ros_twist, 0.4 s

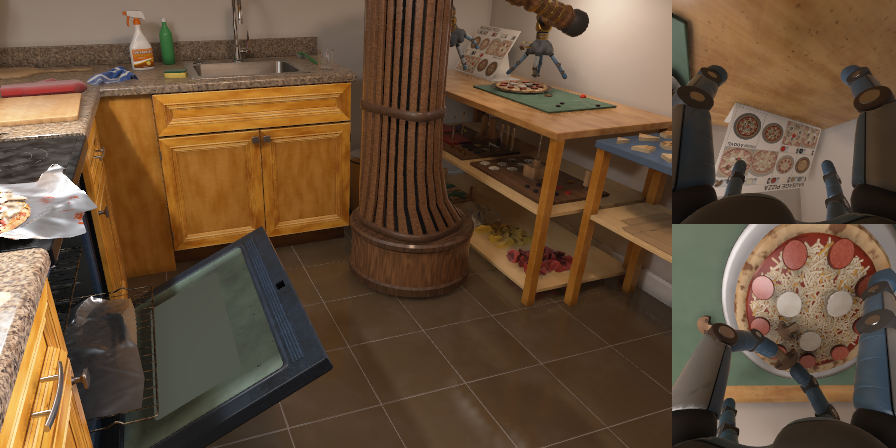R 759 -132 881, -1 0 -100, 94 34 -1, 31, tips 0 -25 163, 137 0 166, 0 26 163, -137 0 165. L 687 302 946, 58 10 -81, -69 60 -41, 195, tips 0 110 179, 110 0 179, 0 -110 179, -110 0 179. Base. Camera -1848 -1466 1353, 61 66 -43, 74 -68 0

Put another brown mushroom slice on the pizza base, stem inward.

right_twist: {linear: {x: 0.034, y: 0.176, z: -0.064}, angular: {x: -0.01, y: -0.01, z: 0.51}}
right_gripper: {position: 0.028}
right_thumb: {thumb_x: 0.000, thumb_y: 0.000, thumb_z: 0.000}
right_index: {index_x: 0.000, index_y: 0.000, index_z: 0.000}
right_middle: {middle_x: 0.000, middle_y: 0.000, middle_z: 0.000}
right_ring: {ring_x: 0.000, ring_y: 0.000, ring_z: 0.000}
left_twist: {linear: {x: 0.000, y: 0.002, z: 0.000}, angular: {x: 0.00, y: 0.00, z: 0.00}}
left_gripper: {position: 0.195}
left_thumb: {thumb_x: 0.000, thumb_y: 0.000, thumb_z: 0.000}
left_index: {index_x: 0.000, index_y: 0.000, index_z: 0.000}
left_middle: {middle_x: 0.000, middle_y: 0.000, middle_z: 0.000}
left_ring: {ring_x: 0.000, ring_y: 0.000, ring_z: 0.000}
cmd_vel: {linear: {x: 0.000, y: 0.000}, angular: {z: 0.000}}
